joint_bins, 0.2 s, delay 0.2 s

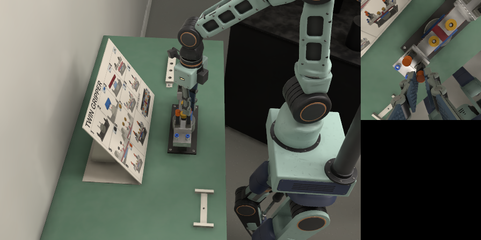R joints -12 3 -26 130 3 47 13, 356 -74 199, 0 1 -100, -48 -87 -1, 14. Torso joints 418. Base. Camera 331 876 1144, 4 -69 -73, -100 -7 1

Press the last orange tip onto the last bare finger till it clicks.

128 129 128 128 128 127 127 15 128 128 128 128
